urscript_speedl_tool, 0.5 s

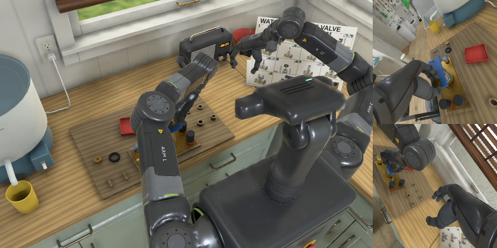R 228 692 866, 1 100 1, -88 0 48, 52, tips 15 13 124, 24 80 125, 6 81 125, -10 40 66, -22 39 60. L 1 842 749, 0 100 0, 76 0 66, 20, tips 16 -30 124, 24 -64 125, 6 -66 125, -10 -42 57, -22 -41 51. Base. Camera 994, 3 75 66, 100 -5 0

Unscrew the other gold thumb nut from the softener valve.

speedl(in_tool([0.001, 0.000, -0.001, 0.00, 0.00, 0.00]), a=5) # right
rq_move(116) # right
set_thumb([0.000, 0.000, 0.000]) # right
set_index([0.000, 0.000, 0.000]) # right
set_middle([0.000, 0.000, 0.000]) # right
set_ring([0.000, 0.000, 0.000]) # right
set_little([0.000, 0.000, 0.000]) # right
speedl(in_tool([-0.001, -0.001, 0.000, -0.01, 0.00, 1.42]), a=5) # left
rq_move(172) # left
set_thumb([-0.001, 0.019, 0.003]) # left
set_index([0.002, -0.017, 0.001]) # left
set_middle([0.000, -0.015, 0.002]) # left
set_ring([0.000, 0.002, 0.002]) # left
set_little([0.000, 0.000, 0.000]) # left
set_base([0.000, 0.000, 0.000])
